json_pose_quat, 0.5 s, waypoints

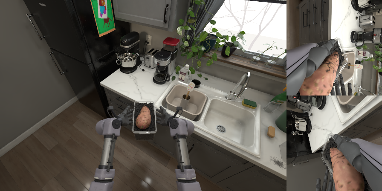R 698 -45 1176, 35 93 3, 60 -21 -77, 29, tips 56 104 74, 30 143 97, 5 153 102, -20 146 96, -44 123 85. L 699 30 1177, 36 -93 2, -60 -21 77, 29, tips 56 -104 75, 30 -143 97, 5 -153 100, -20 -146 95, -45 -123 84. Base. Head 0 46. Camera 239 0 1793, 69 0 -72, 0 -100 0
{"right": {"position": [0.698, -0.045, 1.176], "rotation": [0.619, -0.688, -0.115, -0.360], "gripper": 0.029, "thumb": [0.056, 0.104, 0.074], "index": [0.030, 0.143, 0.097], "middle": [0.005, 0.153, 0.102], "ring": [-0.020, 0.146, 0.096], "little": [-0.044, 0.123, 0.085]}, "left": {"position": [0.699, 0.030, 1.177], "rotation": [0.618, 0.689, -0.114, 0.361], "gripper": 0.029, "thumb": [0.056, -0.104, 0.075], "index": [0.030, -0.143, 0.097], "middle": [0.005, -0.153, 0.100], "ring": [-0.020, -0.146, 0.095], "little": [-0.045, -0.123, 0.084]}, "base": [0.000, 0.000, 0.000], "head": [0.001, 0.803]}

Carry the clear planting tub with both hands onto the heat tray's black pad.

{"right": {"position": [0.702, -0.023, 1.193], "rotation": [0.665, -0.642, -0.105, -0.367], "middle": [0.005, 0.151, 0.105], "ring": [-0.017, 0.117, 0.118], "little": [-0.039, 0.101, 0.103]}, "left": {"position": [0.702, 0.007, 1.194], "rotation": [0.663, 0.643, -0.104, 0.368], "gripper": 0.028, "thumb": [0.056, -0.104, 0.074], "middle": [0.005, -0.152, 0.103], "ring": [-0.017, -0.118, 0.118], "little": [-0.040, -0.102, 0.101]}, "base": [-0.005, -0.001, -0.036]}
